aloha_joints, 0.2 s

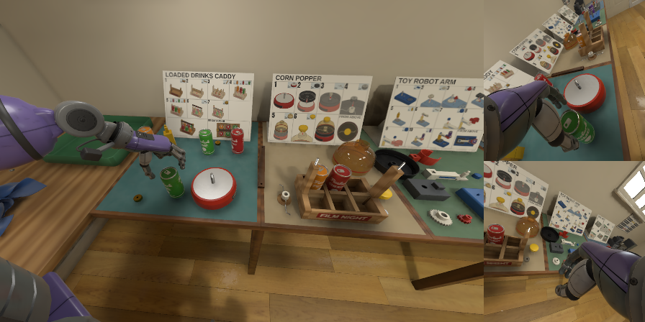R joints 147 84 -96 129 -105 83 -125, 448 -319 266, 0 0 -100, 98 -17 0, 22, tips 15 28 125, 23 65 125, 6 65 125, -10 40 66. L joints 113 112 -93 124 101 -45 -24, 356 399 124, 0 0 -100, -87 49 0, 71, tips 15 -4 125, 24 -90 126, 6 -90 125, -10 -40 66. Torso joints 376. Base. Head 29 44. Camera 175 40 479, 63 35 -69, 49 -87 0
[1.977, 1.951, -1.625, 2.157, 1.762, -0.793, -0.418, 0.74, 0.015, -0.004, 0.125, 0.024, -0.090, 0.126, 0.006, -0.090, 0.125, -0.010, -0.040, 0.066, 2.558, 1.465, -1.668, 2.256, -1.840, 1.444, -2.177, 0.22, 0.015, 0.028, 0.125, 0.023, 0.065, 0.125, 0.006, 0.065, 0.125, -0.010, 0.040, 0.066, 0.376, 0.000, 0.000, 0.000, 0.507, 0.766]

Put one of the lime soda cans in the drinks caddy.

[1.957, 1.941, -1.663, 2.150, 1.745, -0.741, -0.428, 0.74, 0.015, -0.004, 0.125, 0.024, -0.090, 0.126, 0.006, -0.090, 0.125, -0.010, -0.041, 0.066, 2.558, 1.465, -1.668, 2.256, -1.840, 1.444, -2.177, 0.22, 0.015, 0.028, 0.125, 0.023, 0.066, 0.126, 0.006, 0.065, 0.125, -0.010, 0.040, 0.066, 0.376, 0.000, 0.000, 0.000, 0.507, 0.766]
